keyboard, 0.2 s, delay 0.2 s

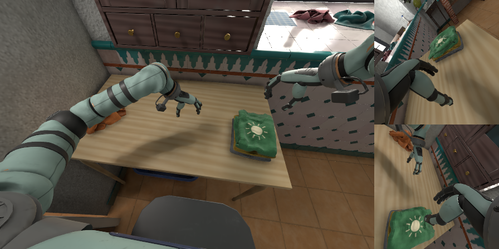R 249 277 275, 0 100 0, -53 0 85, 41, tips 13 12 104, 17 66 105, 3 66 105. L -1 425 358, 0 100 0, -98 0 -21, 70, tips 13 2 105, 18 -81 106, 4 -81 105. Base. Head 8 48. Camera 1368, -1 82 58, 100 1 0

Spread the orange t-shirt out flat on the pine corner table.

B 0 20 0.0
